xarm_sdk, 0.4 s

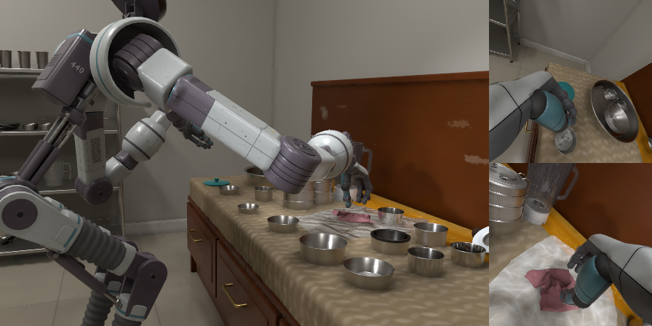R 869 -346 631, 5 0 -100, 100 -1 5, 52, tips 21 22 153, 30 94 155, 6 94 154. L 675 332 795, 70 -44 -56, -27 -89 37, 0, tips 21 -50 152, 30 -65 154, 6 -63 154. Base. Camera -407 -1282 1012, 62 77 -16, 78 -62 1
right.set_servo_cartesian([868.8, -346.2, 630.8, 176.9, 0.2, 89.3])
right.set_gripper_position(372)
right.move_thumb(21.1, 22.0, 153.2)
right.move_index(30.0, 94.4, 154.5)
right.move_middle(5.8, 94.5, 154.4)
left.set_servo_cartesian([675.0, 332.5, 794.8, 146.6, -47.8, 9.3])
left.set_gripper_position(0)
left.move_thumb(20.9, -49.8, 152.5)
left.move_index(29.8, -64.7, 154.5)
left.move_middle(6.2, -63.1, 154.0)
base.move(0.0, 0.0, 0.0)

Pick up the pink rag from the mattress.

right.set_servo_cartesian([867.1, -347.7, 609.5, 178.5, 0.4, 91.3])
right.set_gripper_position(396)
right.move_thumb(21.2, 20.7, 153.2)
right.move_index(30.0, 95.2, 154.5)
right.move_middle(5.8, 96.5, 154.6)
left.set_servo_cartesian([675.0, 332.5, 794.7, 146.6, -47.8, 9.3])
left.move_thumb(21.7, -51.9, 151.9)
left.move_index(29.6, -62.6, 153.7)
left.move_middle(6.3, -62.6, 154.0)
base.move(0.0, 0.1, 0.0)
